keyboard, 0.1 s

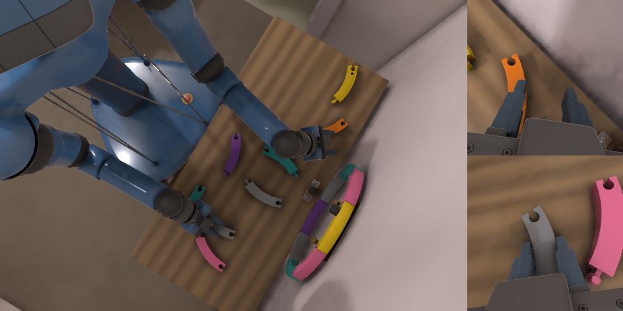R -55 1434 -149, 56 74 -38, -56 0 -83, 29. L 286 1380 109, 66 75 8, 12 0 -99, 47. Base. Camera 1462, 0 100 5, 100 0 0

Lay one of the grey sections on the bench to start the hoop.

R> f1 w1 x29
